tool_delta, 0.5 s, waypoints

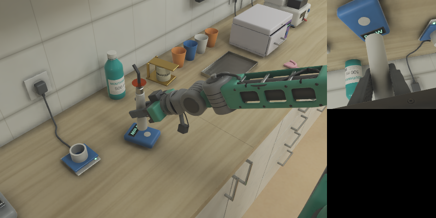R -85 650 738, -67 58 47, -57 1 -82, 31. Camera 1680, 0 66 75, 100 0 0

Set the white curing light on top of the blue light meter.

R523489529500499500470
